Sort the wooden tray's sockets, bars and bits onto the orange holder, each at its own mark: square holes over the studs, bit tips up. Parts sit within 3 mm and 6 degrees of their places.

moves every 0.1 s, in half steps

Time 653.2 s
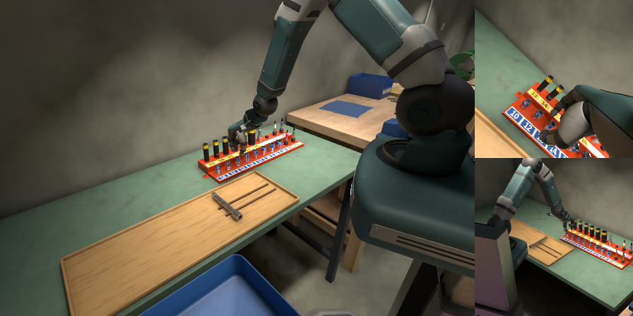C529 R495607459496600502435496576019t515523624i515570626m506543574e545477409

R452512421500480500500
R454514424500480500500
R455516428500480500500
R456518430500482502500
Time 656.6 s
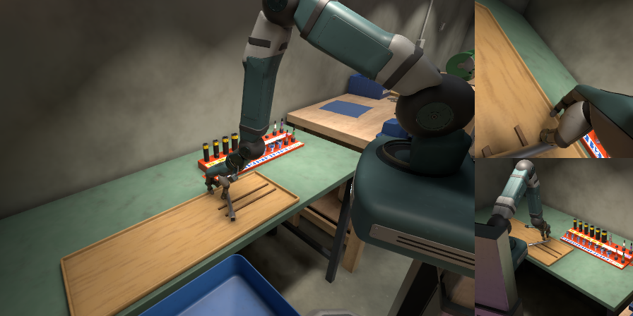C529 R480628425496600503416495553017t515524624i516569626m506543574e525491401

R525500509
R520498506500504500500
R511490504500502500500
R502484502
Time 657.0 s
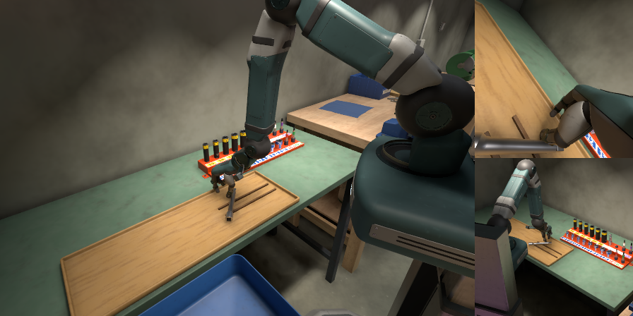C529 R484628426495600503417495556017t515525624i516569626m506543574e526490402

R498480500
R500480500
R500486502
hold
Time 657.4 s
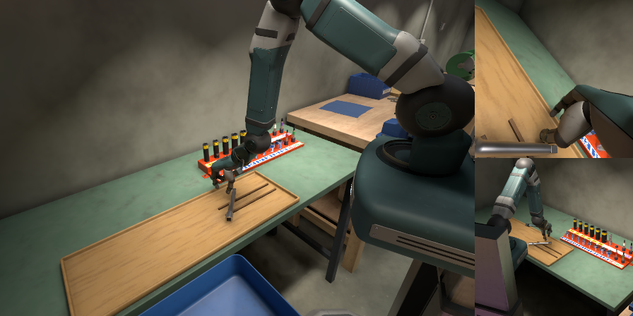C529 R484624426495600503417495555017t515524624i516569626m506543574e528487401

R500500500
hold
hold
hold
R502492500504496499500t500501500
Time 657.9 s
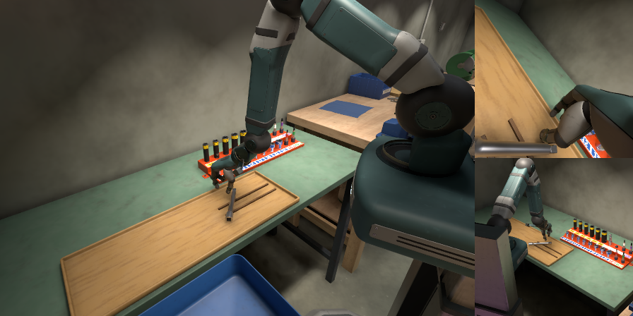C529 R484624426496600503417495555017t515524624i516569626m506543574e528487401

R504486501505492497500
R506486501507490496500
R506490501509488496500
R507494503509488496500
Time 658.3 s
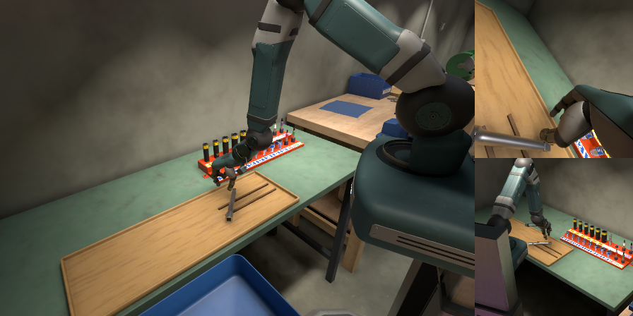C529 R485621426498600509412494548016t516525624i516569626m506543574e530484400

R507496503509488496500
R506496501509488496500
R506496501509488496500
R506498501509488496500
